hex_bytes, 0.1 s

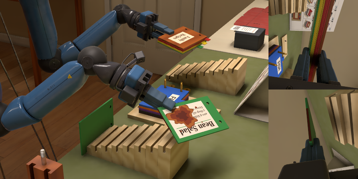R 80 480 882, 85 42 -31, -30 88 37, 3. L 118 463 1373, 75 18 -63, 15 -98 -11, 19. Base. Camera 1476, 0 44 90, 100 1 0

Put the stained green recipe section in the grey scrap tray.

9367908A47EE88889DFEC800800800800800800FE9800800800
